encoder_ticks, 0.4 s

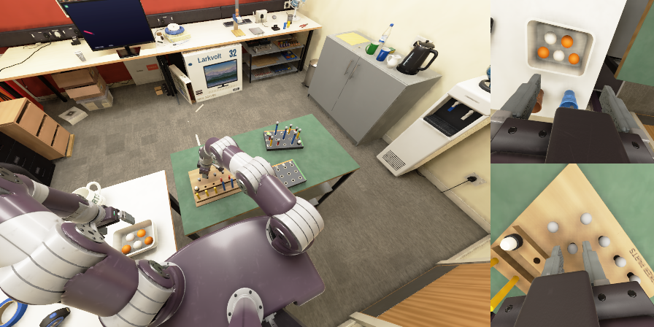R joints -17 83 10 51 18 28 -57, 570 -3 820, 11 18 -98, 85 -52 0, 32. L joints 33 37 12 112 0 18 -33, 360 384 990, 0 0 -100, 0 -100 0, 94. Torso joints 836. Base. Camera 9 -25 1699, 51 -21 -83, -38 -92 0
1859,2995,2156,2624,2249,2371,1399,32,2424,2472,2189,3327,2049,2252,1671,94,836,0,0,2048

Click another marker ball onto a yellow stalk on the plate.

1859,3051,2145,2577,2249,2372,1400,32,2424,2472,2189,3327,2049,2253,1671,94,836,0,0,2048
